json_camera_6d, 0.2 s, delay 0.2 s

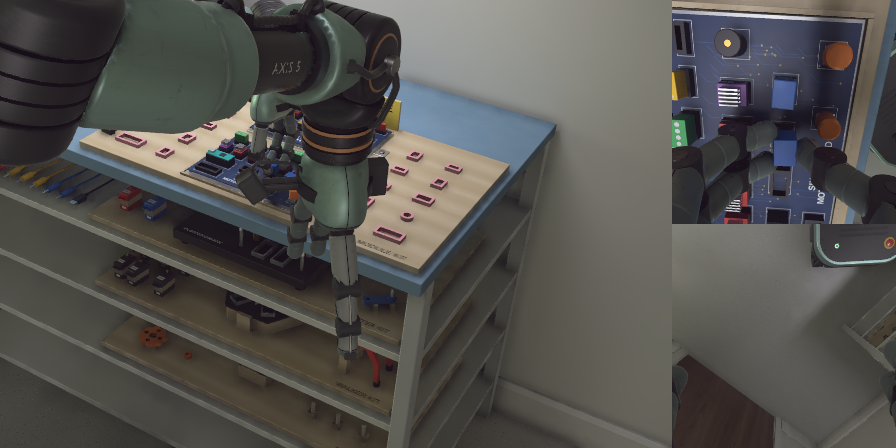R -9 60 842, -7 83 55, -26 -55 79, 126, tips 0 -75 146, 12 74 147, -12 74 147. L -104 -100 1484, -5 81 58, -49 49 -72, 10, tips 0 15 144, 12 -13 146, -12 -12 146. Base. Camera 1584, 6 -83 -55
{"right": {"position": [-0.009, 0.060, 0.842], "rotation": [-0.962, 0.094, -0.257, -0.265, -0.550, 0.792], "gripper": 0.126, "thumb": [0.000, -0.075, 0.146], "index": [0.012, 0.074, 0.147], "middle": [-0.012, 0.074, 0.147]}, "left": {"position": [-0.104, -0.100, 1.484], "rotation": [0.870, 0.317, -0.378, -0.491, 0.486, -0.723], "gripper": 0.010, "thumb": [0.000, 0.015, 0.144], "index": [0.012, -0.013, 0.146], "middle": [-0.012, -0.012, 0.146]}, "base": [0.000, 0.000, 0.000]}

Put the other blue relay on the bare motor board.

{"right": {"position": [-0.009, 0.059, 0.842], "rotation": [-0.962, 0.093, -0.257, -0.265, -0.550, 0.792], "gripper": 0.126, "thumb": [0.000, -0.075, 0.146], "index": [0.012, 0.074, 0.147], "middle": [-0.012, 0.074, 0.147]}, "left": {"position": [-0.104, -0.100, 1.486], "rotation": [0.870, 0.317, -0.378, -0.491, 0.486, -0.723], "gripper": 0.000, "thumb": [0.000, 0.004, 0.140], "index": [0.012, -0.005, 0.143], "middle": [-0.012, -0.003, 0.142]}, "base": [0.000, 0.000, 0.000]}
